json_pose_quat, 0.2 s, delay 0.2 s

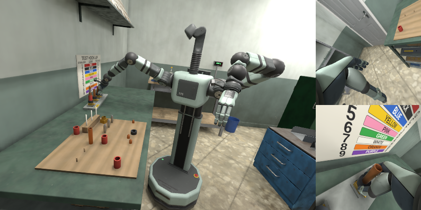R 271 -764 64, 28 -17 -94, -54 -84 -1, 29, tips 13 18 105, 20 60 105, 5 60 105, -8 35 48. L 505 266 242, 0 0 -100, -100 0 0, 81, tips 13 10 103, 18 -89 104, 3 -89 105, -11 -90 102. Base. Camera 1087 291 455, -83 -44 -34, -50 86 11
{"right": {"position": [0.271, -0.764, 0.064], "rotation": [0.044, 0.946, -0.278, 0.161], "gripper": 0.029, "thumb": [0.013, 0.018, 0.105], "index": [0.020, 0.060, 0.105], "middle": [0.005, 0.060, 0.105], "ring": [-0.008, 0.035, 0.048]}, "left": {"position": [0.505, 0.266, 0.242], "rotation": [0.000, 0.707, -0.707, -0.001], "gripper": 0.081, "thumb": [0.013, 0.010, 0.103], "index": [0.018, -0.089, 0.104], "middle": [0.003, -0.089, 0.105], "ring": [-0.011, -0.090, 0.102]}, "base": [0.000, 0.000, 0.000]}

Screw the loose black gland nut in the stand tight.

{"right": {"position": [0.271, -0.764, 0.063], "rotation": [0.056, 0.913, -0.373, 0.158], "gripper": 0.014, "thumb": [0.014, 0.033, 0.102], "index": [0.019, 0.054, 0.104], "middle": [0.004, 0.053, 0.103]}, "left": {"position": [0.504, 0.266, 0.243]}}
